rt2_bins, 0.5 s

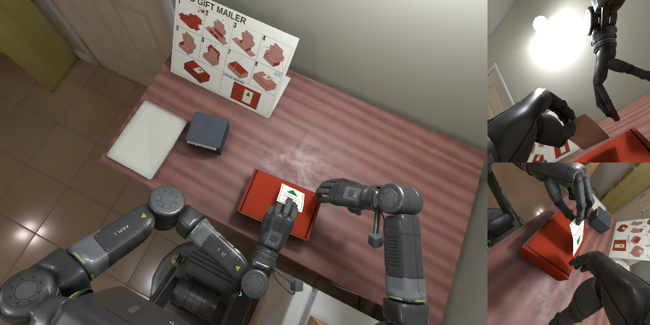R 511 -298 1022, 4 -17 -99, -5 98 -17, 96, tips 15 -12 123, 21 105 124, 4 106 126, -13 107 121, -29 105 102. L 440 -168 1058, 83 4 -56, -56 -3 -83, 0, tips 15 -41 123, 23 -51 124, 6 -53 124, -10 -43 56, -22 -42 51. Base. Camera 273 -99 1870, 26 12 -96, 44 -90 1

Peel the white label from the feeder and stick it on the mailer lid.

0 128 128 128 128 128 128 0 128 128 128 128 128 128 128 128 128 128 128 128 128 128 128 126 128 111 129 130 135 255 128 128 128 128 128 128 128 128 128 128 128 128 128 128 128 128 128 128
